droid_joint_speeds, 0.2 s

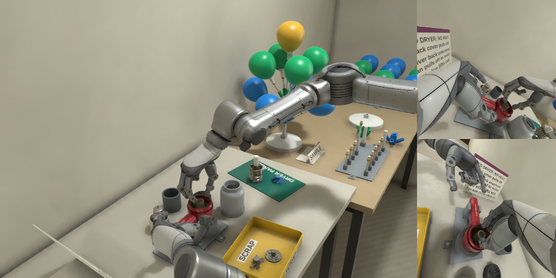R joints 81 35 -79 93 74 -46 20, 690 59 126, 0 0 -100, 50 86 0, 25, tips 15 30 134, 26 71 135, 7 72 135, -11 44 71. L joints 17 52 -34 119 16 -28 115, 645 185 151, 32 -88 -34, -94 -34 0, 54, tips 11 -3 134, 16 -99 135, 7 -47 80, -11 -44 71. Torso joints 690. Base. Camera 158 702 735, 54 -70 -46, -80 -59 -4

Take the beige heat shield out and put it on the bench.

[-0.01, 0.00, 0.00, 0.01, -0.02, 0.00, 0.01, 0.75, 0.002, -0.008, -0.001, 0.000, 0.000, 0.000, 0.000, 0.005, 0.003, 0.000, 0.000, 0.000, 0.00, 0.00, 0.00, 0.00, 0.00, 0.00, 0.00, 0.48, 0.000, 0.000, 0.000, 0.000, 0.000, 0.000, 0.000, 0.000, 0.000, 0.000, 0.000, 0.000, 0.000, 0.000, 0.000, 0.00]
